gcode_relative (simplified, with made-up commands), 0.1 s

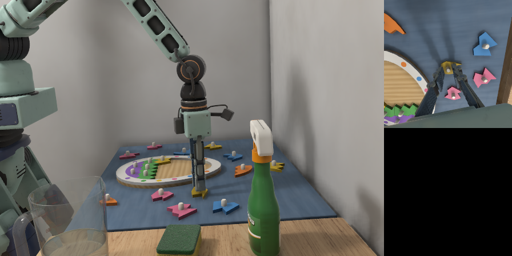R 545 -163 36, 0 0 -100, 18 -98 0, 25. Base. Camera 542 -1088 373, -1 98 -21, 100 -1 -6

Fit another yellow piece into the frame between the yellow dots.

G91 G1 X-0.2 Y0.0 Z-0.6 A0.0 B0.0 C0.0 S0.0
